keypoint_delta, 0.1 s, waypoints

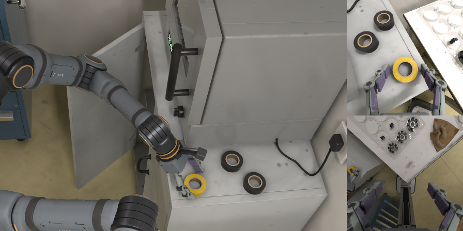R 24 1037 357, 0 100 0, -60 0 -80, 106. L 196 1308 694, 55 82 -17, -30 0 -96, 78. Camera 2231, 9 82 57, 99 -11 0

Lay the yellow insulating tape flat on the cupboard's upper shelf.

R499500500501501500501501500 L499499499509501527492500476
